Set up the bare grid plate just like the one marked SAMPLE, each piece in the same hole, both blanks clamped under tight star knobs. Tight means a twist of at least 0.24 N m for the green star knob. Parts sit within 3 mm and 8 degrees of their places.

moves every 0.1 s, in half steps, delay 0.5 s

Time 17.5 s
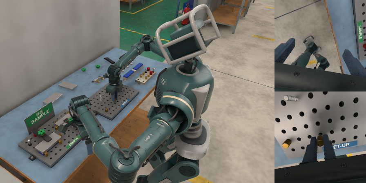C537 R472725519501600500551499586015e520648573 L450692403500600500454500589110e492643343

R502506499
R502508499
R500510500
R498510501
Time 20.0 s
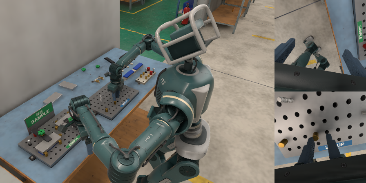C537 R475722523501600500551499586028e524647576 L450692403500600500454500589110e492643343

R549504595
R549506595
R548508593
R548512593
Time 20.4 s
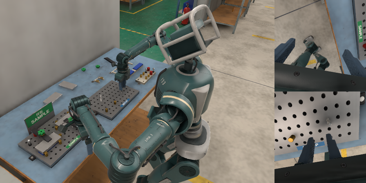C537 R484716542501600500551500586028e542644587 L450692403500600500454500589110e492643343

R548516593
R548520593
R547522591
R546526588
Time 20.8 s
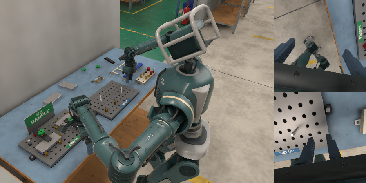C537 R495716563501600500551500586028e562647592 L450691403500600500454500589110e492643343

R541536579
R534544565
R520542538
R507536513
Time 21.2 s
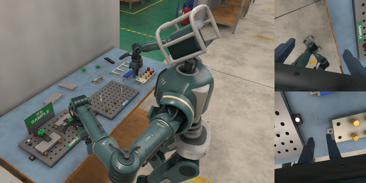C537 R506719584501600500551500586028e578650593 L450692403500600500454500589110e492643343

R498520501
hold
hold
hold
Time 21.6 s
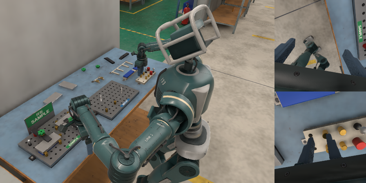C537 R514727601501600500551500586028e586652592 L450691403500600500454500589110e492643343

R500500500500500500472
hold
hold
hold
